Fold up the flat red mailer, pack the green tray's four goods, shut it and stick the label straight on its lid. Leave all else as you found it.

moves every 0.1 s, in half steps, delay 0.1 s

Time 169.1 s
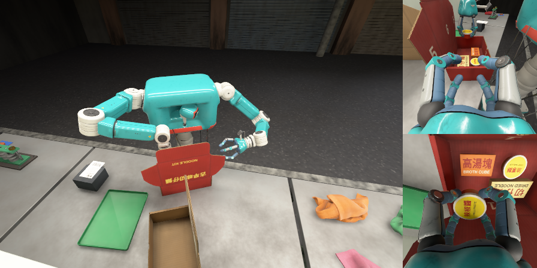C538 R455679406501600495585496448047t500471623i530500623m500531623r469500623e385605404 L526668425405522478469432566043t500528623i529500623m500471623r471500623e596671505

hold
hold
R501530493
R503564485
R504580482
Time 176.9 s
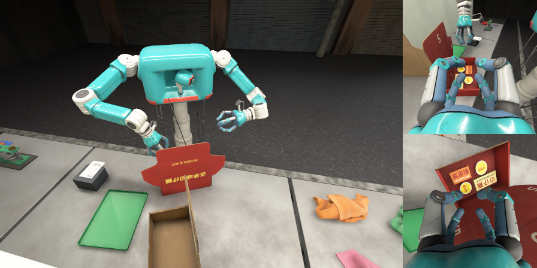C538 R445654411539591512558486419035t500476622i524500622m500524622r476500622e365599438 L520629431405522478469431566026t500520621i518500621m500481620r480500621e584632515

R454478468549554447500t500500501i500500501m500500501r499500501 L504498426501500502500t500504502i507500503m500494503r496500503
R465468455556550452500t500502499i497500499m500497499r503500499 L504498426503500501500i506500502m500495502r496500502
R481456442567546460500t500499501i501500501m500501501r499500501 L501498425
R496444432574540465500t500502499i497500499m500496499r504500499 L500500428
R505436425576532469500t500506498i492500497m500491497r509500497 L492502438501498502500
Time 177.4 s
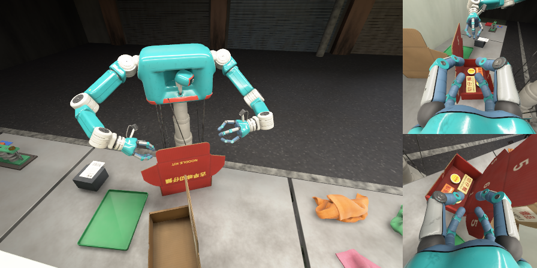C538 R436645399581555521511521403032t500477622i523500622m500522622r478500622e352609448 L521629410405521478470430565033t500523623i523500623m500477623r477500623e576627496

R509434423575528471500t500499501i501500501m500502501r498500501 L482502453
R511442435563524478500 L472504468
R507456453548518484500 L468504478
R503476476525510491500 L478500489
R501490493507504496500
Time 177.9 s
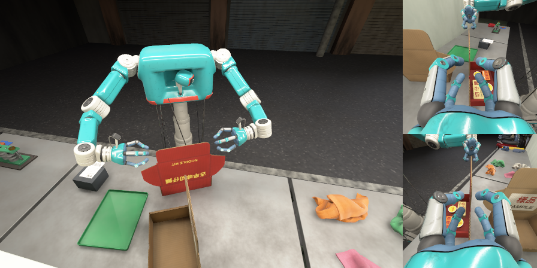C538 R438631382595521524502570428033t500476623i523500623m500523623r477500623e370609440 L515631399405520478470430564033t500524623i523500623m500477623r477500623e567623484

hold
hold
hold
hold
R499498503
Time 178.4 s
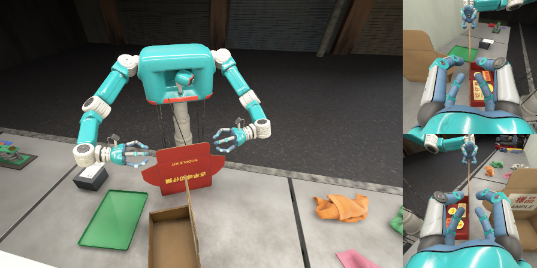C538 R439630382595521523502570429034t500476623i523500623m500524623r476500623e371609439 L515630399405520478470430564033t500524623i523500623m500477623r477500623e566623484

R499500503
hold
R499498503
hold
hold
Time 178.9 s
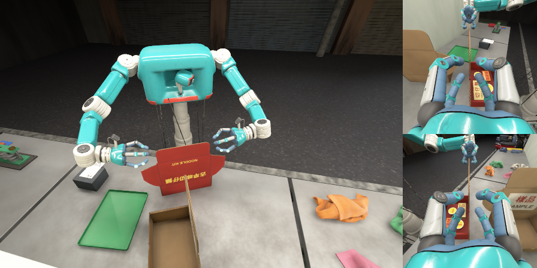C538 R438631382595521523502570429034t500476623i523500623m500524623r476500623e371609439 L515630399405520478470430564033t500524623i523500623m500477623r477500623e566623484

R508500507t500506500i495500500m500495500r505500500 L490500503t500495500i495500500m500505500r505500500
R517502511500498500500 L480502501
R523502513t500506500i495500500m500494500r505500500 L477502499t500495500i495500500m500505500r505500500
R522502511t500506500i495500500m500494500r506500500 L477502499502498499500t500495500i495500500m500505500r505500500
R521502509t500506500i495500500m500494500r505500500 L478502498t500495500i495500500m500505500r505500500
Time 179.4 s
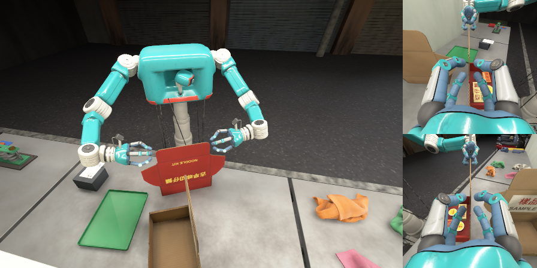C538 R442632384595521524502570429023t500482623i519500623m500519623r481500623e372610439 L511631399405520477470429564024t500518623i519500623m500481623r481500623e565624483

R523502508t500506500i495500500m500494500r506500500 L478502498t500495500i495500500m500505500r505500500
R524502507t500506500i495500500m500494500r506500500 L478502496t500495500i494500500m500505500r506500500
R523502508t500506500i495500500m500494500r506500500 L478502496t500495500i494500500m500505500r506500500
R523502508t500506500i494500500m500494500r506500500 L478500496t500495500i494500500m500505500r506500500
R519502510497500499500t500503499i494500499m500498499r506500499 L479500500495500498500t500495500i494500500m500506500r506500500
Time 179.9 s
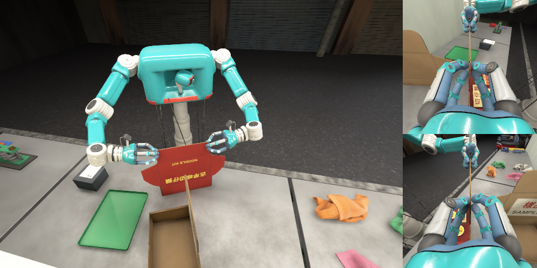C538 R448633385595521524502570429007t500491624i512500624m500511624r489500624e373612440 L505633397405521477469429563009t500511623i511500624m500488623r489500624e562624482

R510502519477500494500t500500499i499500499r506500499 L484502513475500495500t500500499i498500500m500506500r506500500
R500504530453500489500t500503498i497500498m500495498r503500498e455526526 L489506526453500489500t500494497i491500495m500508496r509500495
R493508538435500485500t500514493i483500490m500482490r516500490e444534536 L489510535435500485500t500484489i476500483m500521484r523500483
R491514539424500481500t500523485i469500478m500470478r528500478 L488514538425500483500t500476483i465500469m500531472r533500470
R492522536422500480500t500527479i463500467m500464468r535500467 L492522536422500480500t500476482i464500466m500533470r535500467e505550556
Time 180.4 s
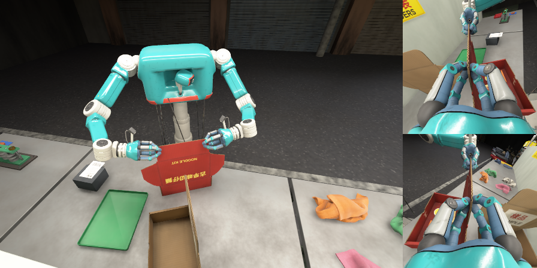C538 R449635391597519516507539408001t500494623i510500623m500508623r492500623e366617445 L502634402407519469464461585001t500507622i509500623m500493622r492500623e562631488

R492528532422500480500i464500468 L494530532421500479500t500478483m500532471e496548556
R493534524419502480500m500466469 L496536527419500480500r534500468e482548552
R492538520419502480500i465500469 L496540522420500481500i465500467
R494542514420502481500 L498544517422500480500
R496544509421502483500 L499546512422498480500
